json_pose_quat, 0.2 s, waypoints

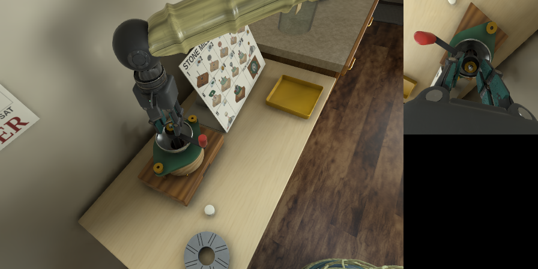R 847 -24 225, 0 -1 -100, 91 42 0, 38. Camera 525 183 675, 41 -41 -82, -80 -58 -12
{"arm": {"position": [0.847, -0.024, 0.225], "rotation": [0.002, 0.539, 0.842, -0.003], "gripper": 0.038}}

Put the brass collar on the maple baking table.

{"arm": {"position": [0.847, -0.024, 0.217], "rotation": [0.002, 0.535, 0.845, -0.003], "gripper": 0.016}}
